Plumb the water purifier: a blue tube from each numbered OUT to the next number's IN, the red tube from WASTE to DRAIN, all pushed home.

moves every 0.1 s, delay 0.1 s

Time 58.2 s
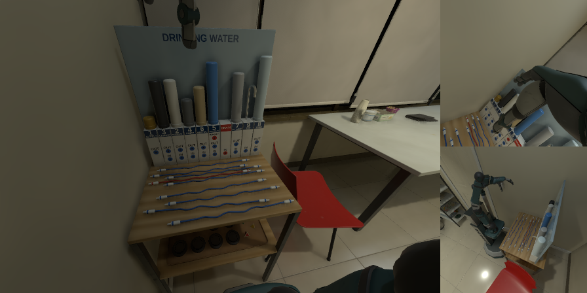C532 R482490312463588531438452562096t515488623i521606624m504606625e548540257

hold
Rm500498500
Ri498500500m500481499
Ri496500500m500456485
Ri495500500m501444462
Ri496500500m502456456
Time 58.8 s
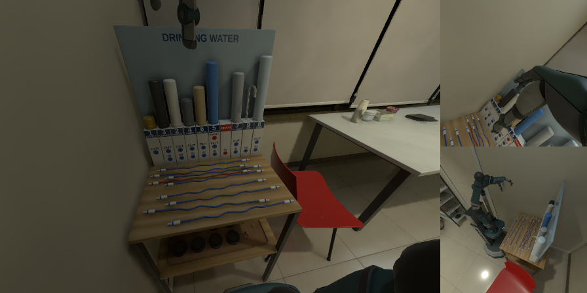C532 R482490312463588531438452562087t515488623i519605624m504575619e548540257

Rm502480467
hold
Rm501498493
Rm500500495
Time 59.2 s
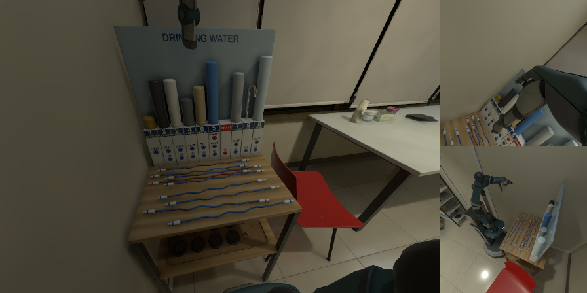C532 R482490312463588531438452562072t515488623i516605624m506544579e548540257

R500497500m500500496e500497500
R500491500e500491500
R500483500e500483500
R500476500e497478503
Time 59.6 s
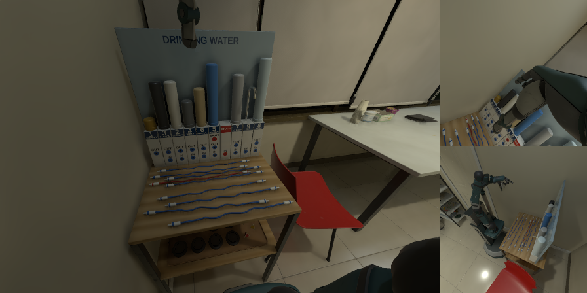C532 R482490312463588531438452562072t515488623i516605624m506544575e547540257

R500472500e493476506
R500475500e496478504
R500479500e499479501
R501480500e501480499
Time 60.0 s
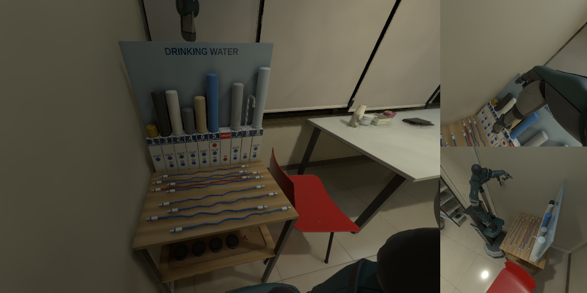C532 R482488312463588531438452562072t515488623i516605624m506544574e546539259

R500482500e504480496
R500488500e509483492
hold
hold
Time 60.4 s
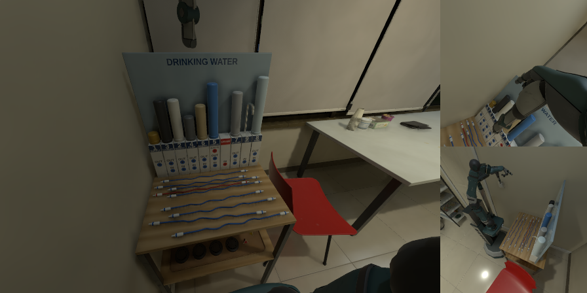C532 R482490312463588531438452562072t515488623i516605624m506544574e547540257

hold
hold
hold
hold
R500497500e500497500
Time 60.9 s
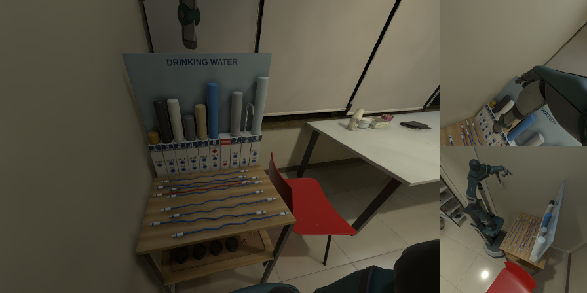C532 R482490312463588531438452562072t515488623i516605624m506544574e548540257

R500494500e500494500
R500491500e500490500
R500487500e500487500
R500484500e500484500
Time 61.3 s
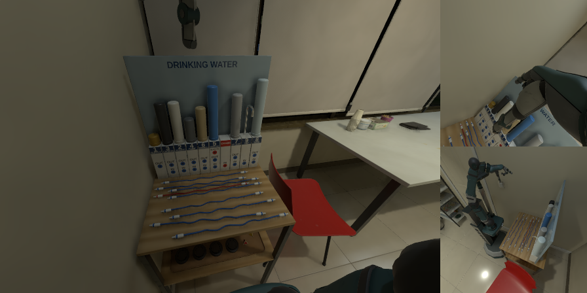C532 R482490312463588531438452562072t515488623i516605624m506544574e548540257

R500481500e500481500
R500478500e499479501
R500475500e497478503
R500474500e495478505
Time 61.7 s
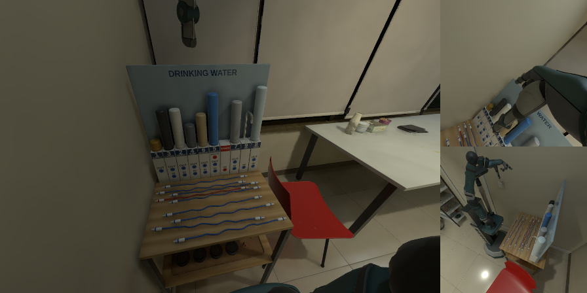C532 R482489312463588531438452562072t515488623i516605624m506544574e547541257

R500476500e496478503
R500478500e498479502
R501479500e499479501
R500479500e500480500
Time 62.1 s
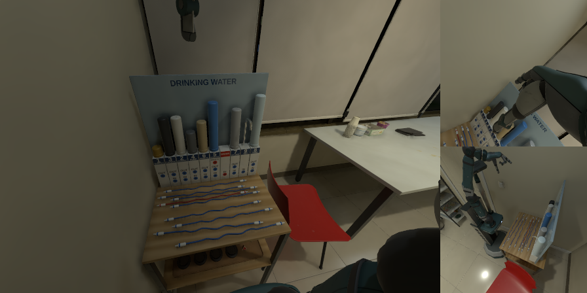C532 R482488312463588531438452562072t515488623i516605624m506544574e545540259

R500481500e502480498
R500480500e501480499
R501478500e499479501
R500479501e500479500
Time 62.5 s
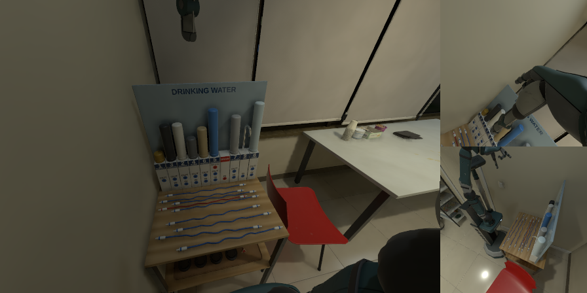C532 R482488312463588531438452562072t515488623i516605624m506544574e546540259

R500479500e500479500
R500479499e501480499
R500480500e502479498
R500479500e501479499
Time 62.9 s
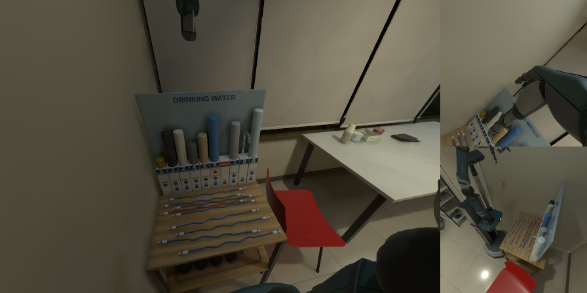C532 R482488312463588531438452562072t515488623i516605624m506544574e545540259

R500479500e500479500
R500480500e500479500
R500480500e501480499
R500478500e499479501
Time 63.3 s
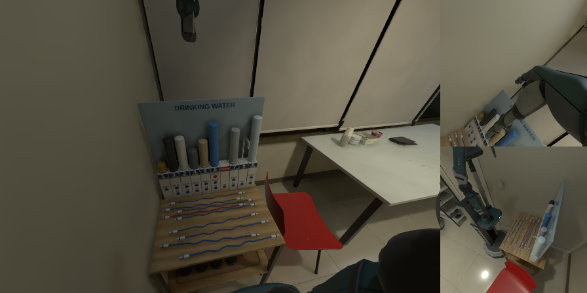C532 R482488312463588531438452562072t515488623i516605624m506544574e546540258

R500478500e499479500
R500480501e501479499
R500479500e500479500
R501479500e500479500
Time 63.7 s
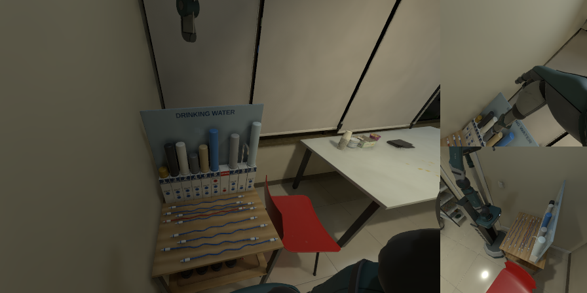C532 R482488312463588531438452562072t515488623i516605624m506544574e546540259

R500480500e501480499
R500479500e500480500
R500480500e501480499
R500480500e501479499
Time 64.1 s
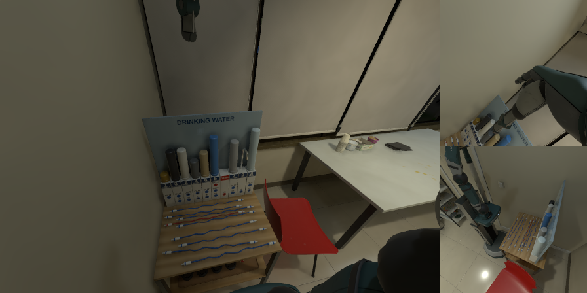C532 R482488312463588531438452562072t515488623i516605624m506544574e546540259

R500479500e500479500
R500479500e500479500
R500478500e499479501
R500479500e500479500
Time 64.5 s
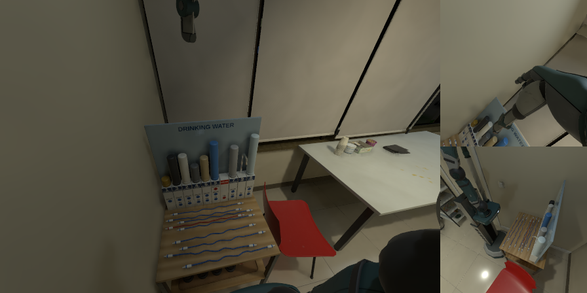C532 R482488312463588531438452562072t515488623i516605624m506544574e546540258

R500480500e501479499
R500480500e501479499
R500479500e500479500
R500478500e499479501
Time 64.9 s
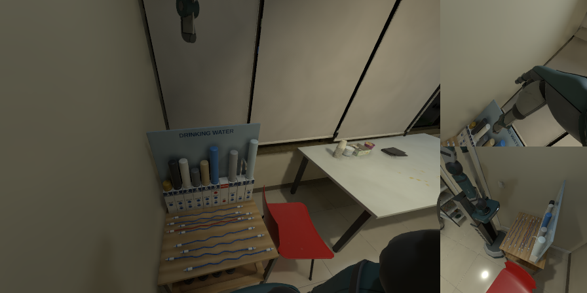C532 R482488312463588531438452562072t515488623i516605624m506544574e546540258

R500479500e500479500
R500480500e502479498
R501482500e505480495
R501485500e507481493
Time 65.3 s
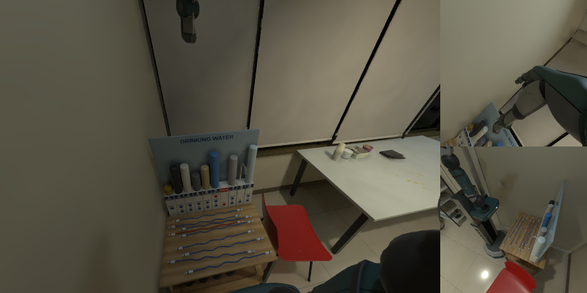C532 R482489312463588531438452562072t515488623i516605624m506544574e546539258

R500488500e505486496
R500491500e501491499
Re499496501
hold
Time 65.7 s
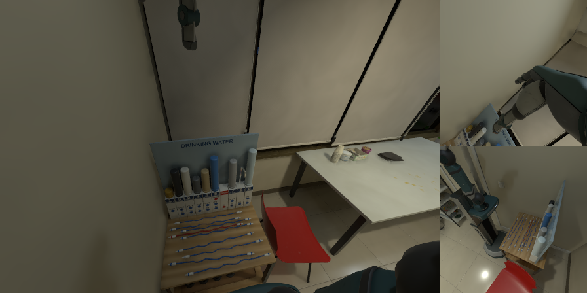C532 R482490312463588531438452562072t515488623i516605624m506544574e548540256

R500499500
hold
hold
R497503508500502500500t500503501i500494501
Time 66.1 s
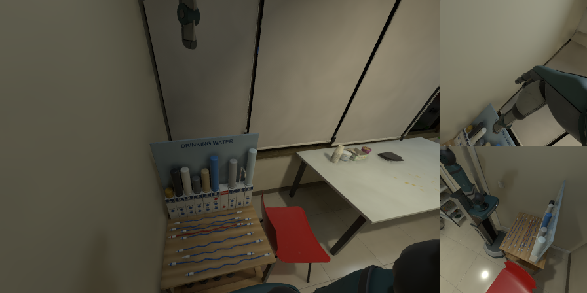C532 R482490312463588531438452562072t515488623i516605624m506544574e548540257

R493508516499503500500t500512501i500483499
R489513524499504500500i500484497
R486518530499505501500t500512500i500486491
R482525535498505501500t500509496i500487484
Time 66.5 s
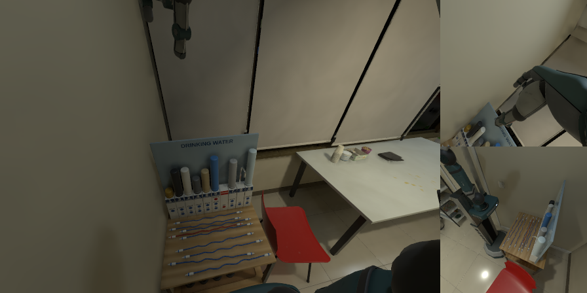C532 R479493318464588531440453565055t515497625i516590624m506544574e547539257

R479531538497505501500t500511490i501489486
R477538540497505502500t501513483i501490491
R477544538497504502500i501491498
R479549532497504502500t500511491i500495500
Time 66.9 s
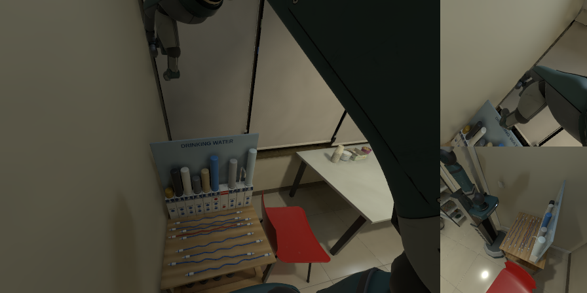C532 R469509336465589530447455572031t516513613i517575607m506544574e547539256

R480552528496503502500t500510496i500495500
R480554525496503502500t501510499i501496500
R481556523496503503500t500504498i501491497m500500499
R483558519496503503500t500498500i500498500m500499500
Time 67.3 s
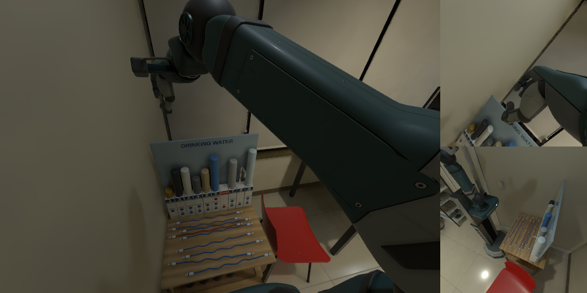C532 R460532348464590526452458577016t517524606i517568608m506544574e547540255

R484559515495502502500t500501500m500499500
R485560511495502502500m500500501
R487561507495502502500t501503500i500501500
R489561501495501502500t501510496i502489495m500501498
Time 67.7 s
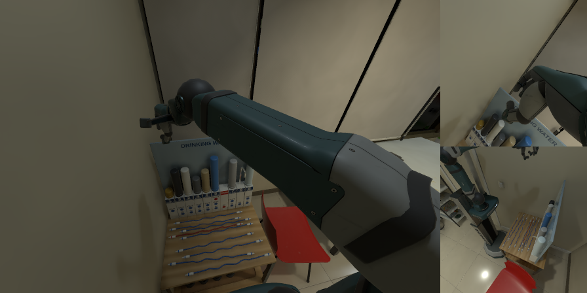C532 R453558354461590520456462582014t517525606i517567608m506543574e546539256

R491562496495501502500t500501500i500501500m500500499
R492562493495501502500i500502501
R493562493495501502500m500500501
R492562499495502502500t500498501
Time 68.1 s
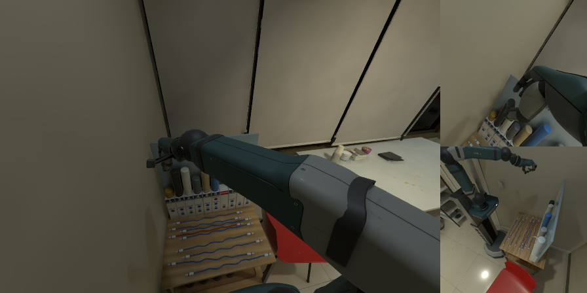C532 R449585352459590514458467585011t517528606i518566607m506543574e545539257

R490561507495503502500
R490562512495503502500
R490562514495504502500
R491561514495504502500
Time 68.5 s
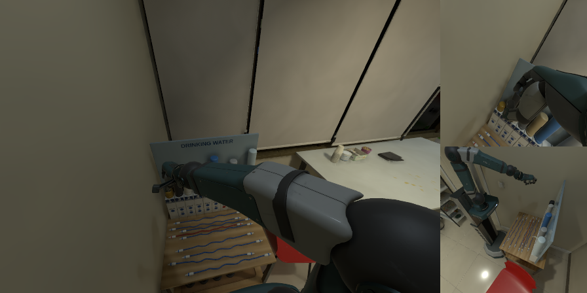C532 R445608354457590510462472588013t517527606i518567608m506544574e538538265

R492561514495504502500
R492561514496504502500
R492562514496504502500
R493562514495504502500
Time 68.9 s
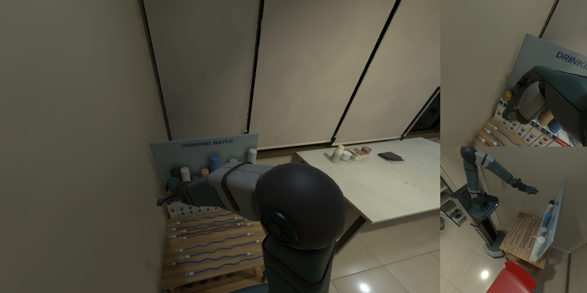C532 R440638360454589505469478592013t517527606i518567608m506544574e523540281

R493561514495505502500
R493561513496504502500
R493562513496504502500
R494562513495505502500
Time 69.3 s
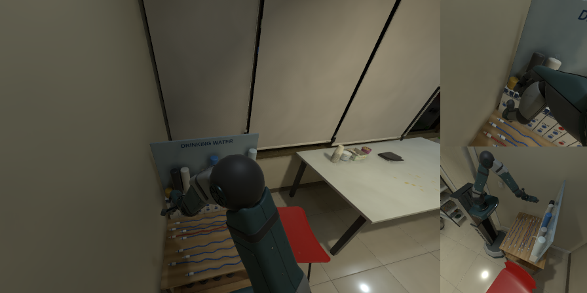C532 R437665366452588502475484596013t517527606i518567608m506544574e507550300

R494562514495505502500
R493561514496504502500
R493561514496504502500
R493561514496504502500
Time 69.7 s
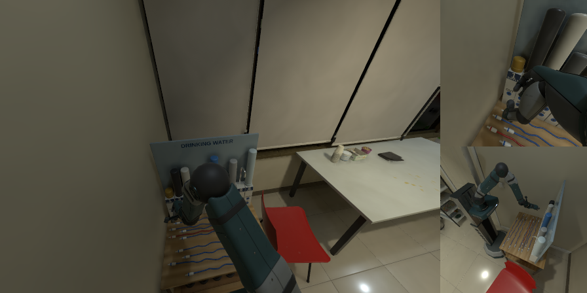C532 R433692371450586499482491598013t517527606i518567608m506544574e493568316

R492561514496504502500
R492556513496504502500
R493549512497504502500
R495540511497503502500
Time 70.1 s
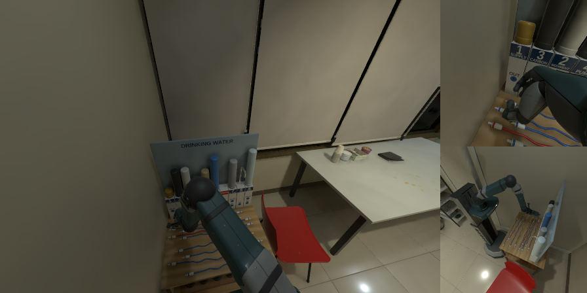C532 R429717376447585496488497599013t517527606i518567608m506544574e485590326

R496533509498502501500
R497524507499502501500
R498516505499501501500
R499508503
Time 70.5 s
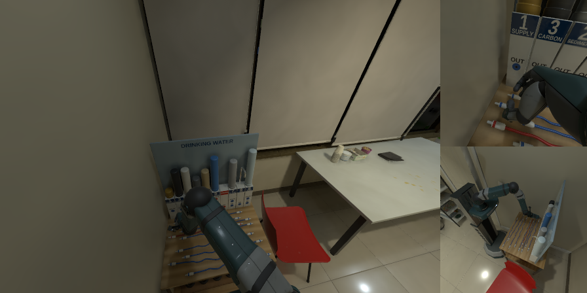C532 R427730379446584495491499600013t517527606i518567608m506544574e482605330

R500502502500500500500
hold
hold
R500502500500499498500t500506500i500495500
R498505499500497497500t500510500
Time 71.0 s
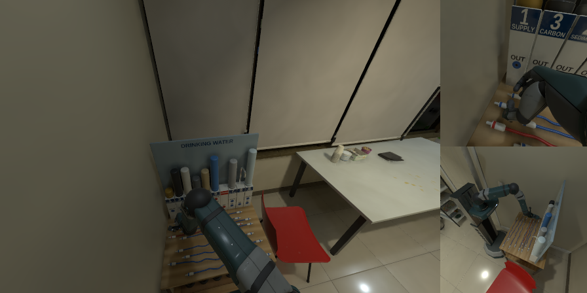C532 R427732380446584495491500600013t517527606i518567608m506544574e482607331

R496507499501496496500t500504500i500495500
R495508500501495495500t501501500i501495500
R495509500501494494500t501499500i501495500
R495510500501494494500
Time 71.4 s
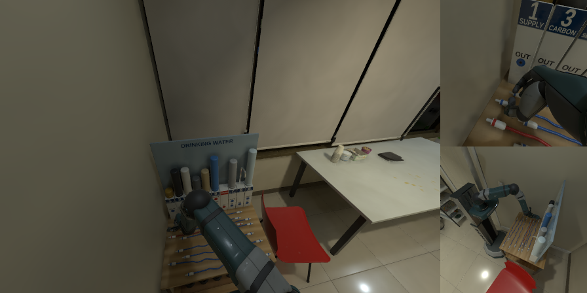C532 R426735380451587493486500599004t517533607i518561608m506544574e481609331

R496511499501494494500t500503500
R496510499501495495500t500504500i500499500
R497509500501496496500t500502498i500497498
R498510500500497497500t501509494i502490494m500500498
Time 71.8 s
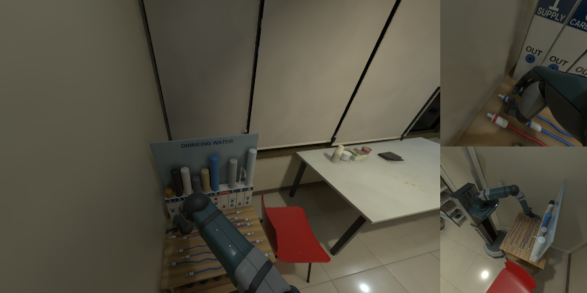C532 R424739380460591491477500597001t518535607i519558608m506544574e480613330

R499508500t500501499i500497499m499500500
R501507499t501508496i501493496m500500498
R503503499t499498503i498505504m500500501
R506501497t499498503i499505503
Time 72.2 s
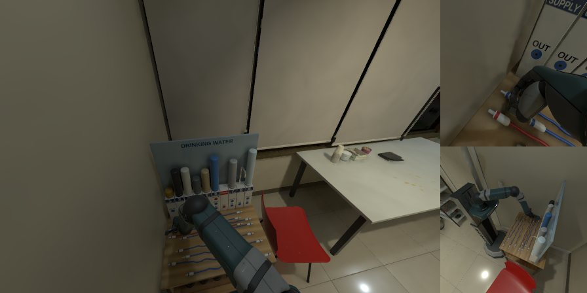C532 R424743380462592490475500597000t518539604i519552605m506544573e479616330

R509501495
R512502493500501500500i499504502m500500501
R511503493t500499500i499504502
R508502494i499504503
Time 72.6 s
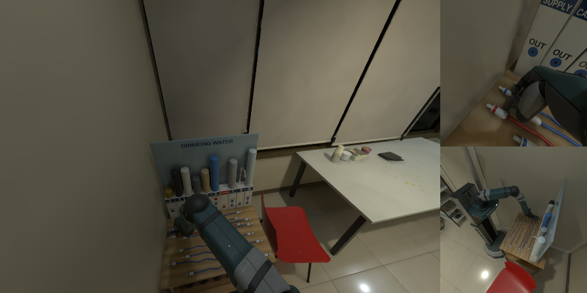C532 R427743378462592491475500597000t518538607i519555606m506544574e480615331

R504498496
R501495498
R501493500499502501500i500500501
R503493501499503502500i500498499
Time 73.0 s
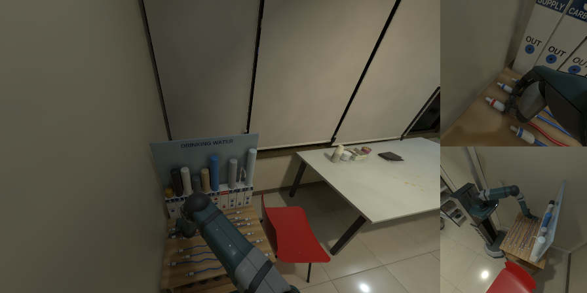C532 R429742376462592491475500597000t518537606i518559609m506544574e480613331

R504495501499504503500
R505497502498506504500
R506499502497507505500i500499499
R507499502497507505500
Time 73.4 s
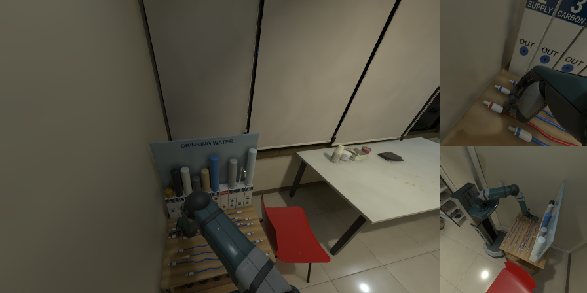C532 R431740377458590491482501598000t518537606i518558608m506544574e481611331

R507499502498507505500
R507498502498506505500
R506499501498505504500
R504499501498505504500
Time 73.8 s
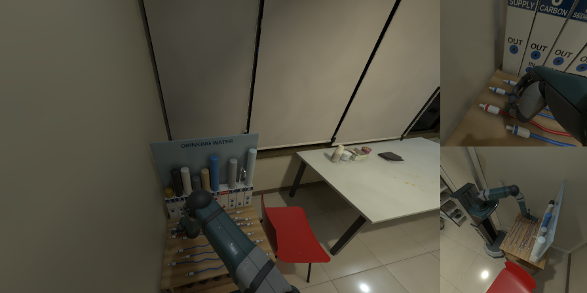C532 R433740378451587492490503599000t518537606i518557608m506544574e482611332

R503500501499504503500
R503500500499502502500
R502500500
hold
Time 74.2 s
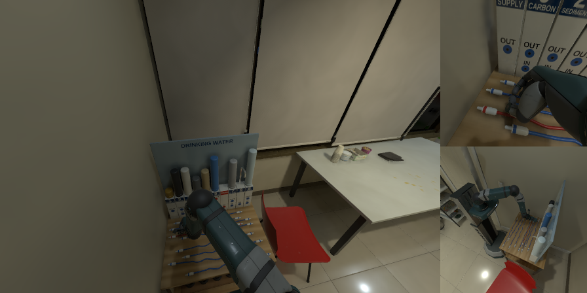C532 R434739378446584494497505600000t518537606i518557608m506544574e483611333

R500500500500500500500
hold
Rt500494500i499506500
hold
Rt500494500
hold
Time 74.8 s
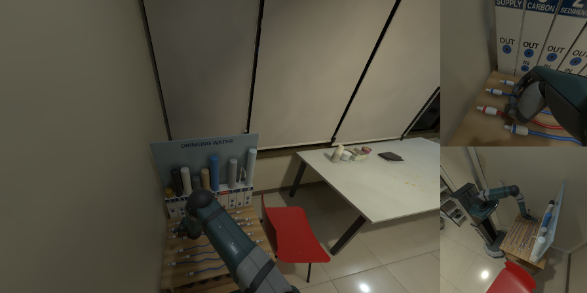C532 R434739378446584494497506600004t518533606i518561608m506544574e483611333

R500500501
R496504503500501502500
R492508505500503504500
R492512505500502504500
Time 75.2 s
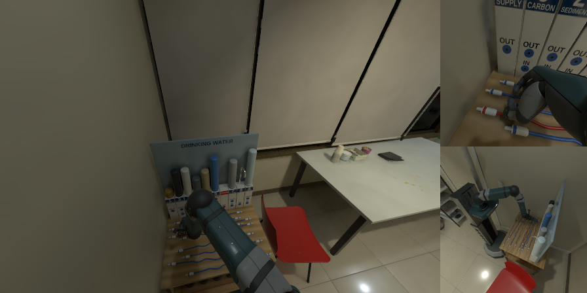C532 R434739378446584494497506600008t517530606i518563608m506544574e483612333

R494513503500501503500
R494510500
R493505499500499501500
R493503499
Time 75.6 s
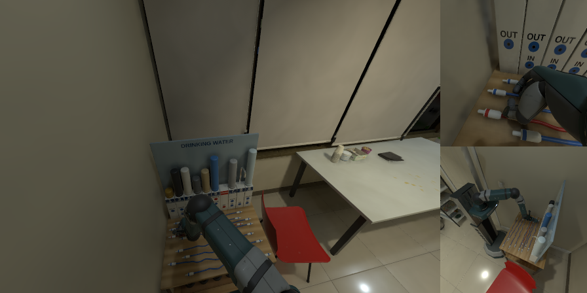C532 R430745380441581495500506600008t518530606i518563608m506544574e482619333

R495503500500499500500
R498503500i500501500
hold
hold
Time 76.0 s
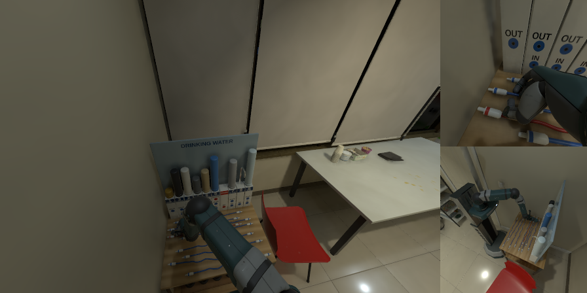C532 R428745380441581495498506600008t518530606i518563607m506544574e481620332

hold
hold
hold
R500499500i499502502
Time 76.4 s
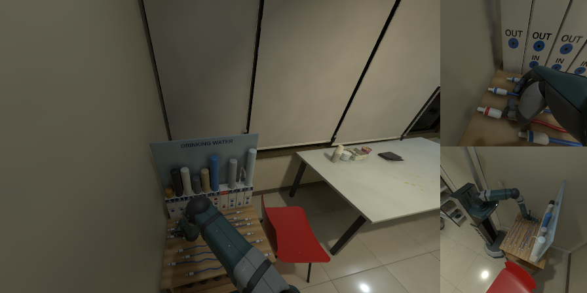C532 R428745380441581495498506600008t518530606i518563607m506544574e481620332

R499497500
R496497500t500500501i500501501
R494499499500499500500i500499499
R495502499
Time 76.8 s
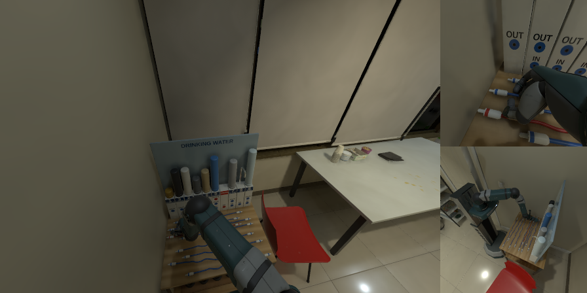C532 R427744379441581494498506600009t518530606i517565609m506544574e481619332

R498505500
R500504500
Rt500501499
hold
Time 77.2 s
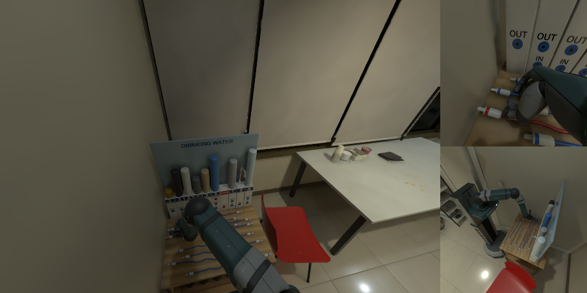C532 R426745379441581494497506600009t518530607i518563607m506544574e480620332

Rt499501499
hold
Rt499502500i500500501
Rt500505500i501496501
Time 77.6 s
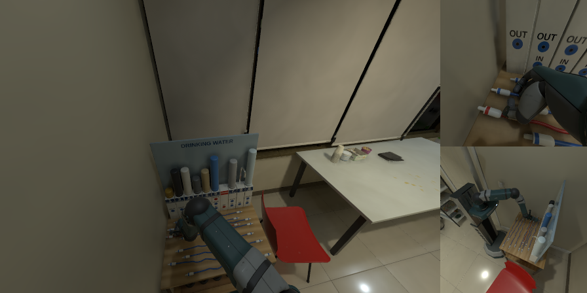C532 R426745379441581494497506600008t518530606i518563607m506544574e480620332

hold
Ri500495500
Ri500495500
Rt499502500i500495500
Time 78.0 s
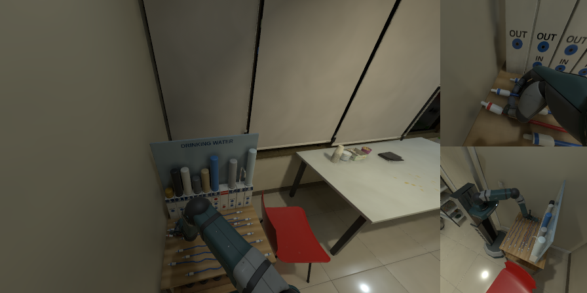C532 R426745379441581494497506600003t519534607i519560608m506544574e480620332

Rt499497500i500495500
Ri501495500
Ri501495500
Ri501495499
